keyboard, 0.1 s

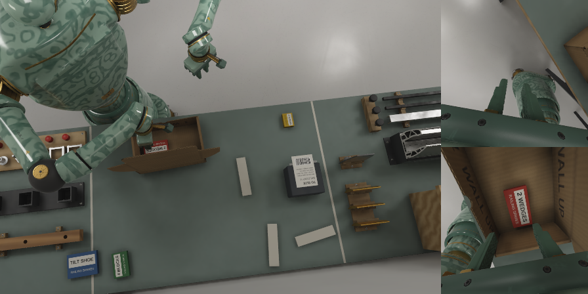R -268 1056 304, -11 99 -2, 17 0 -99, 62. L -71 1019 545, 1 100 0, -69 0 -73, 26. Base. Camera 1160, 0 97 25, 100 0 0

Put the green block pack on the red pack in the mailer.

R> a18 r14 s2 e6 l2
